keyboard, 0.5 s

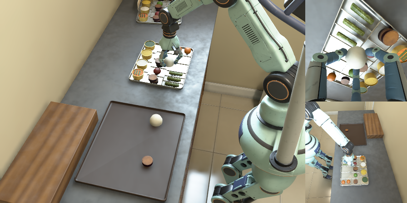R 69 990 1197, 1 100 -1, -98 1 20, 48, tips 0 -31 147, 28 16 146, -28 17 146. Base. Camera 1067, -1 73 68, 100 1 0

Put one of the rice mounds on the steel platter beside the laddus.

> d57 f15 w81 e3 x15
